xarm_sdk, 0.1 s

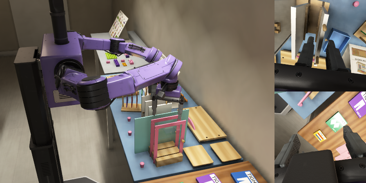R 440 -370 348, 0 0 -100, 87 -50 0, 94. L 483 -38 259, 0 0 -100, -6 100 0, 28. Base. Camera 85 -1226 962, 22 84 -49, 97 -25 1
right.set_servo_cartesian([439.8, -370.2, 347.5, -179.9, 0.1, 60.3])
right.set_gripper_position(850)
left.set_servo_cartesian([483.1, -38.4, 259.2, 180.0, 0.0, -176.5])
left.set_gripper_position(252)
base.move(0.0, 0.0, 0.0)

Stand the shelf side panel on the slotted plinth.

right.set_servo_cartesian([439.6, -370.3, 347.7, -179.9, 0.2, 60.3])
left.set_servo_cartesian([482.5, -37.7, 235.8, 180.0, 0.0, -176.7])
